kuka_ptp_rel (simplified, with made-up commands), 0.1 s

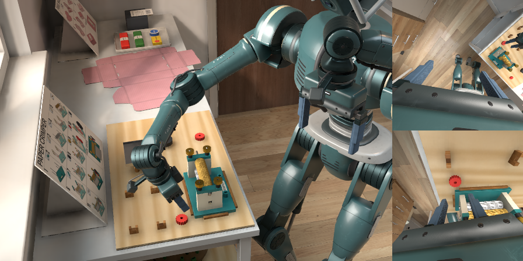R joints 64 23 -68 59 -98 102 51, 499 -164 90, -38 12 -92, -30 -96 0, 49. L joints 138 44 -107 96 -55 104 -129, 405 217 478, 0 0 -100, 0 -100 0, 110. Torso joints 415. Base. Camera 1103 657 1065, -51 -63 -58, -75 66 -4

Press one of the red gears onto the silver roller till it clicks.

R: PTP_REL {A1 0.02, A2 -1.26, A3 -0.41, A4 -2.79, A5 0.08, A6 0.23, A7 -2.25}
L: PTP_REL {A1 -0.03, A2 -0.01, A3 -0.01, A4 -0.05, A5 -0.02, A6 0.00, A7 -0.05}
